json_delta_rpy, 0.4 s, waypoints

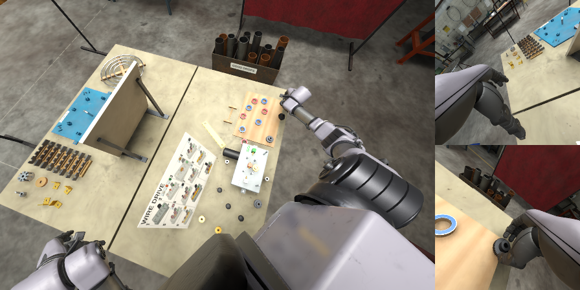R 336 -737 35, 0 0 -100, 50 -87 0, 33, tips 15 23 124, 23 71 125, 5 71 125, -11 40 66, -27 37 59. L 379 393 287, 0 0 -100, -78 -63 0, 96, tips 15 12 123, 26 -105 124, 5 -106 125, -16 -106 122, -40 -102 103. Base. Camera 199 -34 842, 24 -21 -95, -66 -75 0

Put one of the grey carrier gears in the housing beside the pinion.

{"right": {"position": {"x": 0.2, "y": -0.2, "z": -3.3}, "rotation": {"roll": -0.1, "pitch": -0.1, "yaw": 0.0}, "thumb": {"thumb_x": 0.1, "thumb_y": -0.2, "thumb_z": 0.0}, "index": {"index_x": 0.4, "index_y": 0.0, "index_z": 0.0}, "middle": {"middle_x": 0.0, "middle_y": 0.3, "middle_z": -0.1}, "ring": {"ring_x": -0.2, "ring_y": 0.0, "ring_z": -0.6}, "little": {"little_x": -0.3, "little_y": -0.1, "little_z": 0.1}}, "left": {"position": {"x": 0.5, "y": 0.1, "z": -0.1}, "rotation": {"roll": -0.1, "pitch": 0.1, "yaw": -0.1}}}
